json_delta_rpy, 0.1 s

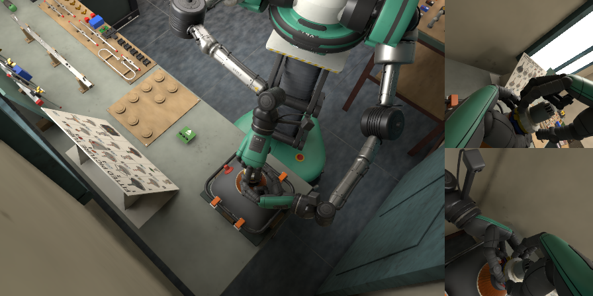R 555 19 265, 0 0 -100, 100 4 0, 40, tips 17 19 124, 27 71 126, 5 78 126, -10 41 56, -23 42 51. L 559 17 236, -61 -78 -8, -78 59 18, 45, tips 16 -18 124, 24 -78 126, 6 -78 126, -10 -43 56, -23 -42 50. Base. Camera 932 95 1152, -40 -19 -90, -42 91 0

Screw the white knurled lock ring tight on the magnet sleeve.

{"right": {"grip": 0.46, "thumb": {"thumb_x": -1.0, "thumb_y": -9.3, "thumb_z": 0.1}, "index": {"index_x": 0.0, "index_y": 7.2, "index_z": 0.1}, "middle": {"middle_x": -0.8, "middle_y": 6.0, "middle_z": 1.0}, "ring": {"ring_x": 0.1, "ring_y": -2.0, "ring_z": 2.2}, "little": {"little_x": 0.0, "little_y": 0.9, "little_z": 1.2}}, "left": {"grip": 0.31}}
